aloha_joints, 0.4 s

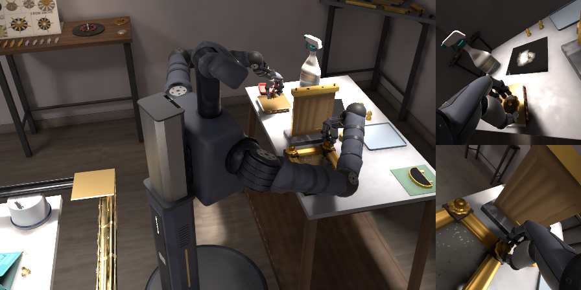R joints 62 17 -50 73 75 -79 -38, 602 -21 804, 0 -1 -100, 19 98 -1, 17, tips 14 32 124, 22 64 126, 4 63 125, -12 58 121, -27 60 109. L joints 93 63 -96 98 67 -57 42, 607 336 851, 0 0 -100, -100 1 0, 40, tips 15 -20 124, 21 -74 125, 4 -75 125, -12 -69 122, -28 -71 109. Torso joints 556. Base. Camera -561 -975 1887, 44 67 -60, 83 -56 -2
[1.624, 1.103, -1.674, 1.705, 1.176, -0.995, 0.727, 0.41, 0.015, -0.020, 0.124, 0.021, -0.074, 0.125, 0.004, -0.075, 0.125, -0.012, -0.069, 0.122, -0.028, -0.071, 0.109, 1.077, 0.289, -0.869, 1.266, 1.313, -1.378, -0.659, 0.17, 0.014, 0.032, 0.124, 0.022, 0.064, 0.126, 0.004, 0.063, 0.125, -0.012, 0.058, 0.121, -0.027, 0.060, 0.109, 0.556, 0.000, 0.000, 0.000]

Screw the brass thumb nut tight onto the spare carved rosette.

[1.627, 1.104, -1.673, 1.705, 1.178, -0.998, 0.726, 0.26, 0.017, -0.034, 0.121, 0.021, -0.065, 0.124, 0.004, -0.070, 0.124, -0.012, -0.069, 0.122, -0.028, -0.071, 0.109, 0.958, 0.299, -0.872, 1.602, 0.681, -1.409, 0.398, 0.02, 0.017, 0.044, 0.120, 0.020, 0.053, 0.123, 0.004, 0.060, 0.124, -0.012, 0.058, 0.121, -0.027, 0.060, 0.109, 0.555, 0.000, 0.000, 0.000]
